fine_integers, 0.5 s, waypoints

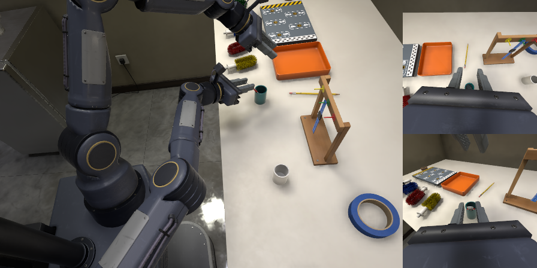R 493 460 124, 84 40 -37, 44 -90 3, 26. L 574 483 228, 66 -15 -73, -24 -97 -2, 34. Camera 360 -133 747, -6 56 -82, 98 -11 -15
49270,45996,12402,-23610,-5668,-16106,2642,57357,48271,22809,28377,-3615,11200,3446

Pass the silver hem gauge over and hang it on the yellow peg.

49440,46025,12391,-23609,-5665,-16105,1076,57366,48276,22801,28372,-3609,11200,3446
